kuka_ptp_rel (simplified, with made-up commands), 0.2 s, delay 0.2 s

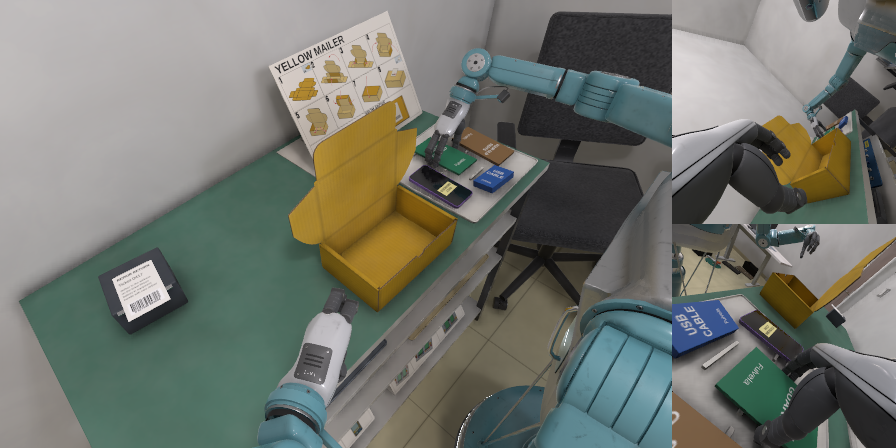R joints 83 40 -63 59 106 -83 -76, 605 -267 821, 0 0 -100, 3 100 0, 75, tips 15 2 125, 21 92 126, 4 92 125. L joints 5 41 47 121 118 -86 -43, 384 332 970, 32 -55 -77, -39 66 -64, 46, tips 15 -16 125, 22 -77 125, 4 -77 125. Torso joints 190. Base. Camera 181 507 1471, 51 -45 -73, -71 -70 -6

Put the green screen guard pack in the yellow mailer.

R: PTP_REL {A1 0.33, A2 0.14, A3 0.13, A4 0.30, A5 0.02, A6 -0.34, A7 0.39}
R: GRIP(60.0)
L: GRIP(46.4)
